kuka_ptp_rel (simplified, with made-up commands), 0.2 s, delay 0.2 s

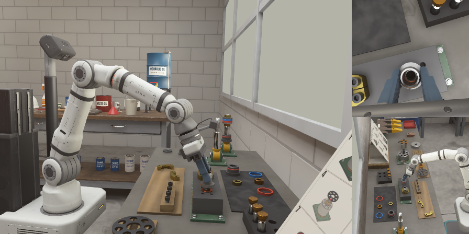R joints 14 17 97 7 42 -15, 645 -131 107, 43 -3 -90, -6 -100 0, 29. Torso joints 277. Base. Camera 679 -957 397, -16 98 -13, 99 17 2

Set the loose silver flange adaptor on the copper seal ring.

PTP_REL {A1 0.00, A2 0.20, A3 0.19, A4 0.05, A5 -0.38, A6 -0.07}
GRIP(18.7)
